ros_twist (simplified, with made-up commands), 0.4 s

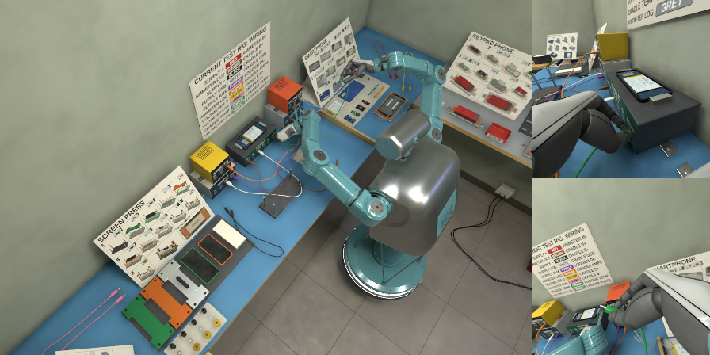R 568 -156 344, 23 85 -47, 97 -26 0, 1, tips 17 34 125, 16 56 126, 7 45 63. L 749 100 41, 61 0 -79, 0 -100 0, 0, tips 17 -39 123, 16 -54 125, 7 -45 62. Base. Camera 55 1002 1474, 34 -41 -85, -77 -63 -1

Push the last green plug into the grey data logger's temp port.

right_twist: {linear: {x: 0.000, y: 0.000, z: 0.000}, angular: {x: 0.00, y: 0.00, z: 0.00}}
right_gripper: {position: 0.000}
right_thumb: {thumb_x: 0.000, thumb_y: 0.000, thumb_z: 0.000}
right_index: {index_x: 0.000, index_y: 0.000, index_z: 0.000}
right_middle: {middle_x: 0.000, middle_y: 0.000, middle_z: 0.000}
left_twist: {linear: {x: -0.008, y: -0.001, z: -0.001}, angular: {x: 0.00, y: 0.00, z: 0.00}}
left_gripper: {position: 0.000}
left_thumb: {thumb_x: -0.006, thumb_y: 0.056, thumb_z: 0.025}
left_index: {index_x: -0.014, index_y: -0.066, index_z: 0.036}
left_middle: {middle_x: 0.000, middle_y: 0.000, middle_z: 0.000}
cmd_vel: {linear: {x: 0.000, y: 0.000}, angular: {z: 0.000}}
